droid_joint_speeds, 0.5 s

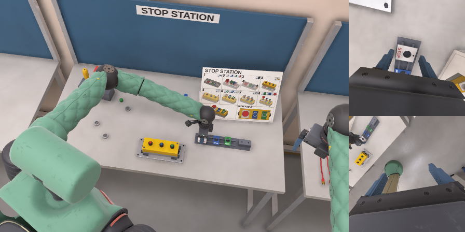R joints 129 75 -97 107 -71 116 -145, 605 -533 648, 0 0 -100, 0 -100 0, 110. L joints 76 18 -100 86 -103 74 7, 781 -72 38, 0 0 -100, 90 44 0, 67. Torso joints 838. Base. Camera 1 -429 1525, 45 31 -84, 59 -80 2

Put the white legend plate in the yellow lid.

[0.00, 0.00, 0.00, 0.00, 0.00, 0.00, 0.00, 0.00, -0.02, -0.01, -0.01, -0.02, -0.02, -0.01, 0.03, 0.39, 0.000, 0.000, 0.000, 0.000]
